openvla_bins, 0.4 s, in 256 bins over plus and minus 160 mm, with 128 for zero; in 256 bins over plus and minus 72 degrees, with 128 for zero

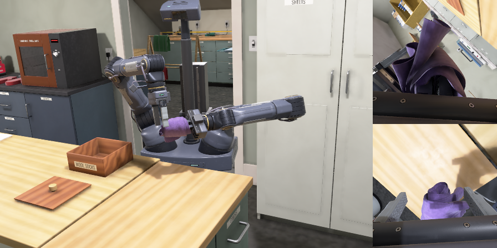R -94 -3 1427, 13 99 10, -34 -5 94, 100. L -51 15 1445, -93 15 -33, 32 80 -51, 6. Base. Camera 671, -6 -95 -31

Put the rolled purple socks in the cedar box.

141 148 134 128 128 128 140 128 128 128 128 128 128 0 128 128 128
